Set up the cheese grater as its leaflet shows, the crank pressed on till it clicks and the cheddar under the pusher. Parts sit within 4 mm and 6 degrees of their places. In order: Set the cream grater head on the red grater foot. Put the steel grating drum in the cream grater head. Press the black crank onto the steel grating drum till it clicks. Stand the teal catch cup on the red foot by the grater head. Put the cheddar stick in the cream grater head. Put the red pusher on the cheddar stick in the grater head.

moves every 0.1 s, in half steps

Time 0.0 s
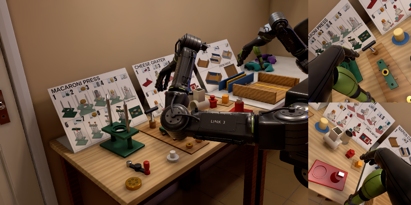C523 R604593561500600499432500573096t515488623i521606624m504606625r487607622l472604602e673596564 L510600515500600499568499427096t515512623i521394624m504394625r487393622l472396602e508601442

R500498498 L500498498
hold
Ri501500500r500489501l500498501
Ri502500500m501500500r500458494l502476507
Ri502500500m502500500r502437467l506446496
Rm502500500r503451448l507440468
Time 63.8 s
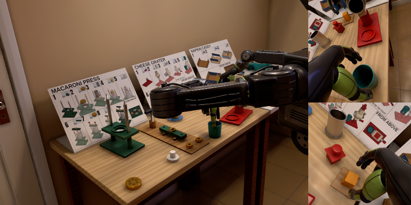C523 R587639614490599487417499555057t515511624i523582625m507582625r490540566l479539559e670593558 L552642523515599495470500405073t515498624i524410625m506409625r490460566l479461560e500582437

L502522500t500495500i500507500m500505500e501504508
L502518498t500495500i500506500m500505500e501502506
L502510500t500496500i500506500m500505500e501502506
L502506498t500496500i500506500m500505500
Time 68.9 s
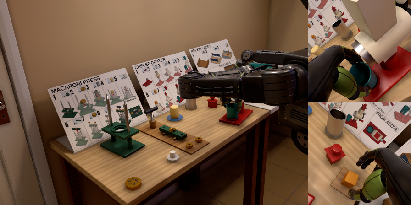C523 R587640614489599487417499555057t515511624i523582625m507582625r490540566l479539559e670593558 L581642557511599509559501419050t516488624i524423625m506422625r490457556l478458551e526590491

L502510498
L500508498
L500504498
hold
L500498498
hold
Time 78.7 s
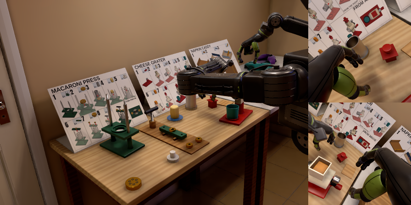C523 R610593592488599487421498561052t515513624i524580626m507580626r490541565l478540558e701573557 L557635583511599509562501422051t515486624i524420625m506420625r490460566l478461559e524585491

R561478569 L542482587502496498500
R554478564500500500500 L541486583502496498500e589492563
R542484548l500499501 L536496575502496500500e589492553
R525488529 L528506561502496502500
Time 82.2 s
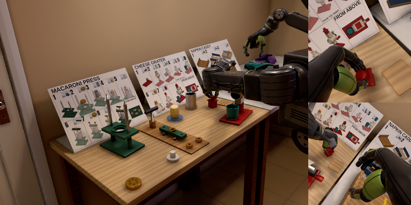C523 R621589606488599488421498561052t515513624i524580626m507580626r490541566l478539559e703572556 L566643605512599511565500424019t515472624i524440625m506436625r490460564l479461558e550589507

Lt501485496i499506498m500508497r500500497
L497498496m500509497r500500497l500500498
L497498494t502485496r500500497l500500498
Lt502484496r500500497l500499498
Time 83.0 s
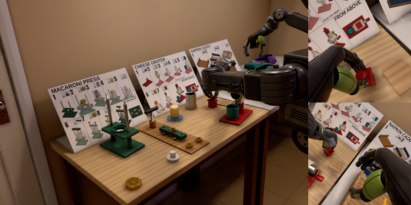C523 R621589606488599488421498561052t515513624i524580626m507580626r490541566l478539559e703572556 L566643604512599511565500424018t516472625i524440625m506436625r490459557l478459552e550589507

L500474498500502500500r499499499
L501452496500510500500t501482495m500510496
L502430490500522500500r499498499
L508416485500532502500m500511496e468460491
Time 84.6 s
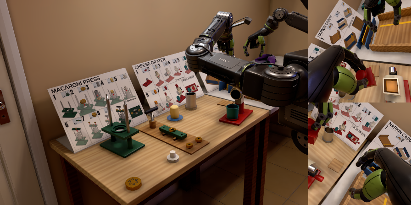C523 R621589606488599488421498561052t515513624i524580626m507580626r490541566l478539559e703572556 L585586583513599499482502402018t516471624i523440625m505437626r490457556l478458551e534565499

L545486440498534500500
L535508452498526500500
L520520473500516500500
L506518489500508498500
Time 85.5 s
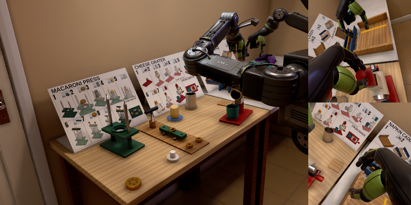C523 R621589606488599488421498561052t515513624i524580626m507580626r490541566l478539559e703572556 L594587572513599496459501409018t516471624i523440625m505437626r490457556l478458551e532568498

L502504498502506500500
L502506498504506497500t500481494m500512494
L502508498504504497500
L500510498
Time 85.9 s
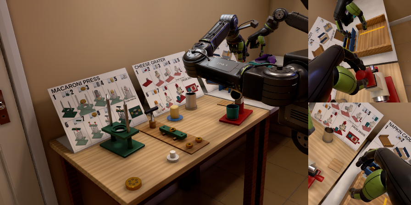C523 R621589606488599488421498561052t515513624i524580626m507580626r490541566l478539559e703572556 L595588572514599497455504411018t516471624i523440625m506437625r490457556l478458551e532570498

L498510498
L499508496
L499508496e498500498
L499510496
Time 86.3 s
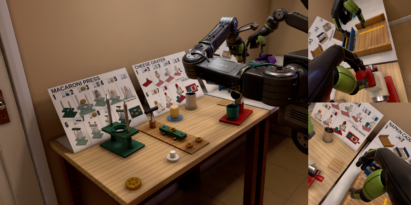C523 R621589606488599488421498561052t515513624i524580626m507580626r490541566l478539559e703572556 L595591572514599497455504411018t516471624i523440625m506437625r490457556l478458551e531571498

L497508496
L499510496
L500506498
hold
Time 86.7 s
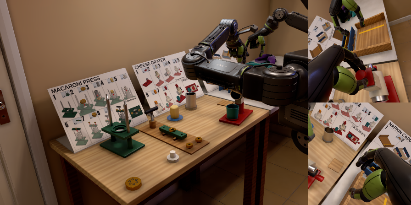C523 R621589606488599488421498561052t515513624i524580626m507580626r490541566l478539559e703572556 L595593572514599498455504411018t516471624i523440625m506437625r490457556l478458551e531572497

L499498496
Lt499482494
hold
hold
hold
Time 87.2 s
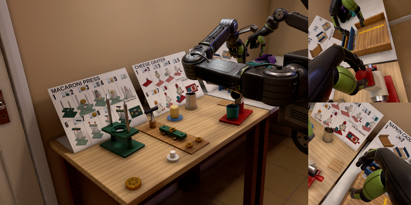C523 R621589606488599488421498561052t515513624i524580626m507580626r490541566l478539559e703572556 L595593572514599497455504411018t515472624i523440625m506437625r490457556l478458551e531572497

hold
L498496498t500489498i500504499m500507498
Lt500499500i500501500m500501500
Lt500502500i500498500m500498500
Lt500503500i499496500m500496500
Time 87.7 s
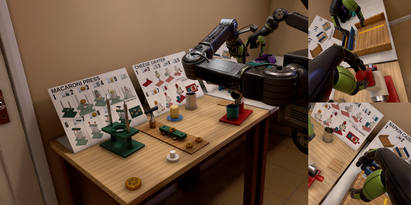C523 R621589606488599488421498561052t515513624i524580626m507580626r490541566l478539559e703572556 L595592572514599497455504411021t515474625i524439626m506435626r490457556l478458551e531572497

Lt500508500i500487500m500491500r500501502l500501501
L499494496t500512500i500484500m500487500r500501504l500501504
L500484498t500508500i500488500m500491500l500501503
L496470501r500501506l501501505
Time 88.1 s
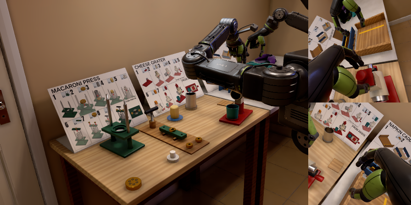C523 R621589606488599488421498561052t515513624i524580626m507580626r490541566l478539559e703572556 L595591573514599497455504411045t515484625i524424626m506423626r490458559l478459554e531571497

L483450509i500499500l500500503
L468434517500500500500t500499500r500501505l500500503
L454432529t500499500r500500502
L443436539r500500502l501500501
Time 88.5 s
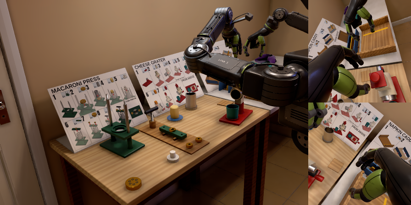C523 R621589606488599488421498561052t515513624i524580626m507580626r490541566l478539559e703572556 L589579577514599497455504411046t515484625i523423626m506423626r490460565l478460558e534565499

L438442542l501500501
L441450539500500500500
L456462527l500501501
L472474514
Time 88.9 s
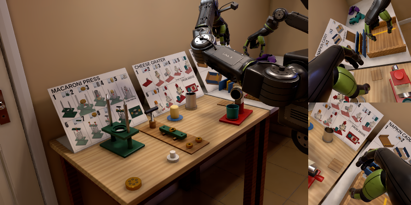C523 R621589606488599488421498561052t515513624i524580626m507580626r490541566l478539559e703572556 L577569585514599497455503411046t515484625i523423626m506423626r490459566l478460559e541557501

L487486506
hold
Ll501500500
hold
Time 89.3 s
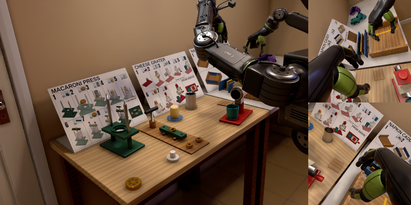C523 R621589606488599488421498561052t515513624i524580626m507580626r490541566l478539559e703572556 L575567586514599497455504411046t515484625i523423626m506423626r490459566l478461559e542556502

hold
hold
hold
hold
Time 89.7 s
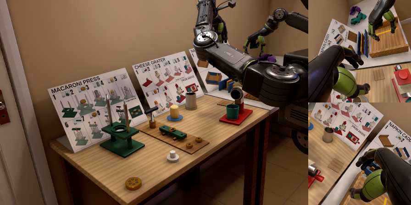C523 R621589606488599488421498561052t515513624i524580626m507580626r490541566l478539559e703572556 L575567586514599497455504411046t515484625i523423626m506423626r490459566l479461559e542556502

hold
hold
hold
hold
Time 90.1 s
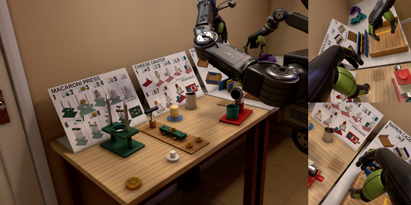C523 R621589606488599488421498561052t515513624i524580626m507580626r490541566l478539559e703572556 L575567586514599497455504411046t515484625i523423626m506423626r490459566l479461559e542556502

done
